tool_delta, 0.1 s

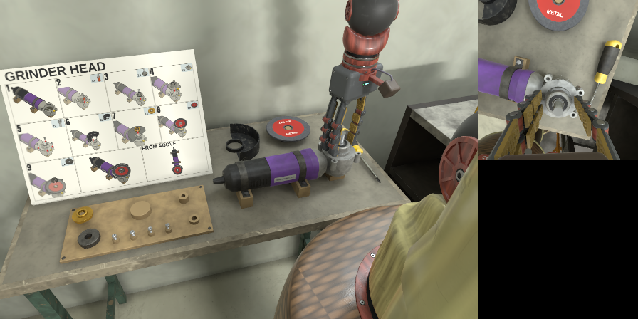R 224 437 589, 0 100 0, 86 0 52, 56. Camera 1345, -1 64 77, 100 2 0

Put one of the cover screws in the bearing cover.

R500497477500500501464
